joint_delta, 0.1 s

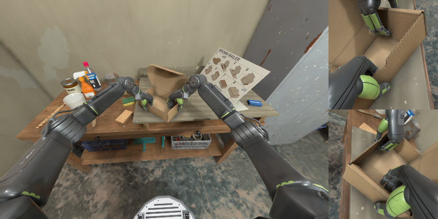R joints 61 21 -45 71 66 -78 -23, 590 -89 119, -4 -4 -100, 53 84 -5, 40, tips 15 20 124, 21 78 125, 4 72 125, -12 72 121, -28 75 110. L joints 72 21 -66 60 80 -68 -26, 610 83 98, -6 8 -100, -51 85 10, 0, tips 18 -42 124, 17 -53 125, 4 -50 123, -12 -46 119, -28 -51 109. Torso joints 379. Base. Head -2 44. Camera 101 -4 582, 72 -3 -70, -4 -100 0

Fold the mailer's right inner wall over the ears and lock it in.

R493496498489497510491496t500502501i500494500m501500501r500498500l500498500 L489498491489492505495500t502468483i503518492m501505498r500499500l500500500 B500500500
